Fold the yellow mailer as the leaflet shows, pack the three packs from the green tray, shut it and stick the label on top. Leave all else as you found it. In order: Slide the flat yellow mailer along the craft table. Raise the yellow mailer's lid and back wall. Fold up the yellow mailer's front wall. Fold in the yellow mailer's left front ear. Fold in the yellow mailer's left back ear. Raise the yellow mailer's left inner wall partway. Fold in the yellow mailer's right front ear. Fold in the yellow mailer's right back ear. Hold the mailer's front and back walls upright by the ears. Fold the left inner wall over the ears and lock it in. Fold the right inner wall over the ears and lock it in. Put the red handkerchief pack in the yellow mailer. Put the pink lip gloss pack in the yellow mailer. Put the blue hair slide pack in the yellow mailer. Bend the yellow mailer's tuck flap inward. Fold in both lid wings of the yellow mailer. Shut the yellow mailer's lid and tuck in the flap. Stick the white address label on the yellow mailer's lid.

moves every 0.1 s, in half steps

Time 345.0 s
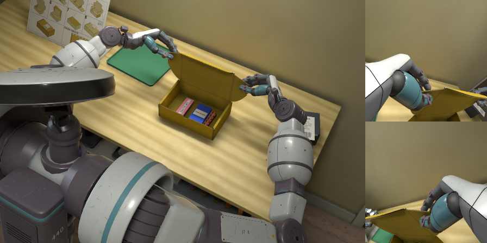C551 R573801532422542545550501586005t522543653i530570655m506568654e580791373 L503800571578543454450500414005t522456653i530428655m506432655e366798495

Rt500504500i500494500m500497500 Lt500496500i500505500
Rt499500500i500497500m500499500 Lt499500500i500505500m500501499
Rt500506498i499496498m500497498 Lt500497499i500502499m500502499
Rt501513495i499493496m501495497 Lt501490497i500505498m500505498
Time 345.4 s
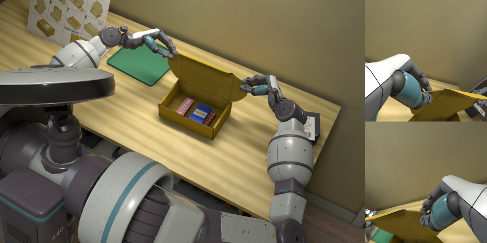C551 R573801532422542545550501586001t521545653i530566655m506566655e580791373 L503800571578543454450500414001t522455654i530433655m506434655e366798495

Rt502518493i499490495m501493496 Lt502483494i500508496m501507497
Rt502517494m501494497 Lt502482494i500510496m501507497
Lt501482494m501508497
Rm500494497 Lm500508496
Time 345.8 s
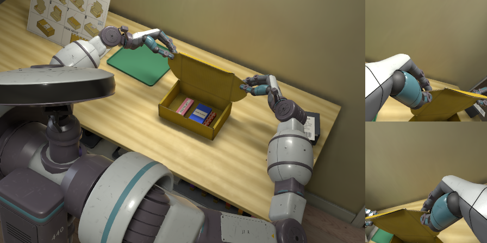C551 R573801532422542545550501586000t522547652i529565654m506565654e580791373 L503800571578543454450500414000t522452653i530434654m506435655e366798495

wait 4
L498500500
hold
hold
L498498502
hold
R500500498500502500500 L498500500500496500500
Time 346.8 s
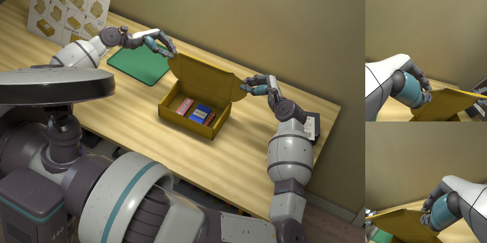C551 R573801532422542546551501586000t522547652i529565654m506565654e580791373 L503800571578543455450500414000t522452653i530434654m505435655e366798495

R499500494500512500500 L497500495500486500500e475498492
R496500489500524500500 L493500491500476500500
R492500487500530500500 L492500487500470500500
R490500486500532500500 L492502485498468500500
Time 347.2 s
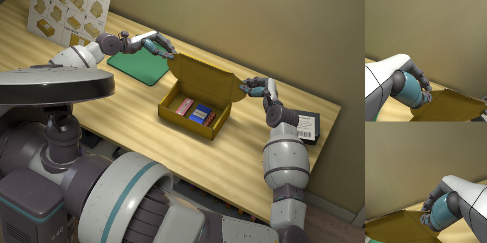C551 R572801531430543558564501577000t521547652i529565654m506566654e581790367 L502800570585542468465500406000t522452653i530434654m505434655e359798492

R486500488500534500500e475538466 L494502485500466500500
R486498488500534500500e434580479 L495502483500466500500
R486500488500536500500 L497502481500464500500
R484500489500538500500 L498504477498462502500
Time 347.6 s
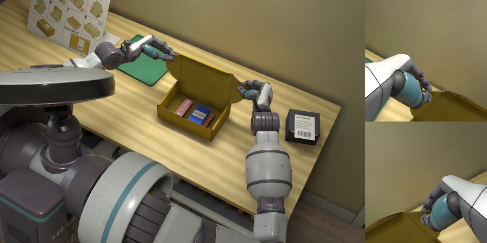C551 R570801528446543573581500559000t521547652i529565654m506567654e571802361 L501800567590542490488501401000t522452653i530434654m505433655e358807483

R480500489500540500500 L500504476498460500500e576594403
R478500488500542502500t502515495m501491496 L502506474498458500500t502483494m501511495e592592397
R475500490500542502500 L506506473500458500500
R473500494500542500500 L509508471500458502500
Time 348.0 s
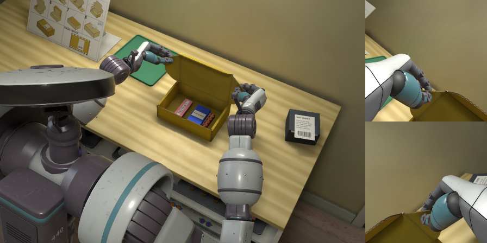C551 R567801526469543585594500534000t521548652i529565654m506567655e548820364 L500799564589542516517501401000t521452653i530434654m505433655e373824463

R468500497498542500500 L513508470497458504500
R464500500492540499500e378548555 L520508467495460507500e605536430
R459500505488538500500e420524558 L528506466492462513500e577514472
R453498513484538499500e467502564 L536506467491462517500e561498510
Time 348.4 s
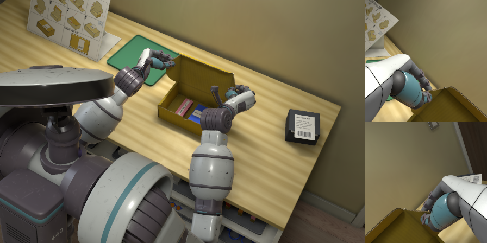C551 R562801525493548588600501507000t521548652i529566654m506566654e526830374 L502799558579547538543500410000t522452653i530434654m505435655e392831450

R452498521480534499500e497488570 L543506471489466518500e558488532
R453498527478526500500e512478577 L549506473487474518500e555480545
R461498526482518501500e513476569 L544506481487482516500e548478544
R475500518488508502500e509486542 L530510489m501506496e530486529
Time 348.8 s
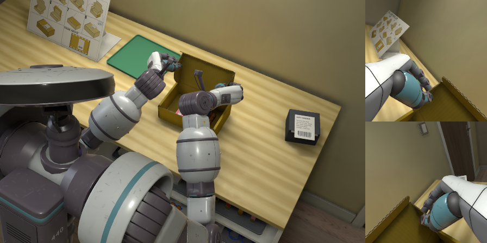C551 R556800528509557582599500489000t523546653i529568654m506564654e527827386 L507798555567556549559501419000t524453653i531431655m506436654e402828457

R484502510t500517494m500495498e505494519
L513512492495504503500
hold
hold
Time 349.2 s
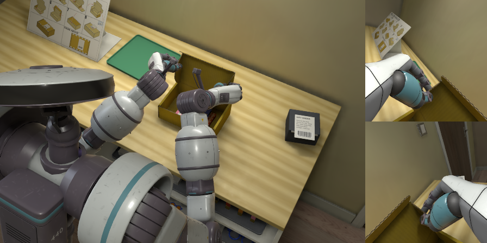C551 R555800528511558580599500487000t523546653i529569654m506564654e528826388 L508798554565557551561501421000t525453653i531431655m506436654e403828457

hold
hold
R485512493508494501500 L507518479501506494500e470502499
R479520480518492499500 L500528464508504487500e439506490
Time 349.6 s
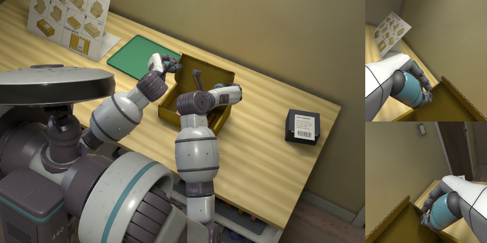C551 R555801527511555583599499487000t523546653i529568654m506564654e527827387 L507799553566554552561501421000t525453653i531431655m506435654e401828457

R473532469522492500500t498517494 L493540454511504484500e430514468
R472540471524492500500 L493548456511504482500e442522446
R474548475524494500500 L496556461511506482500e456528422
R477556480522494502500 L497564467511506484500
